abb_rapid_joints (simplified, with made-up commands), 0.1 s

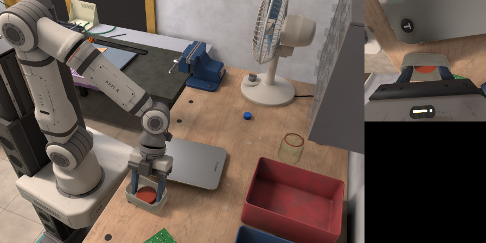R joints -13 -7 136 -28 56 -71, 365 -18 21, 6 -38 -92, 98 18 -1, 64. Torso joints 341. Camera 723 -438 769, -38 65 -66, 86 51 0
MoveAbsJ [-12.9,-6.9,136.2,-27.8,55.7,-70.5], v10, fine, tool0;
g_MoveTo 64.1;
Set_torso [340.7];

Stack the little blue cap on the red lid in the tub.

MoveAbsJ [-12.9,-7.3,135.9,-27.5,56.3,-70.9], v20, fine, tool0;
g_MoveTo 72.1;
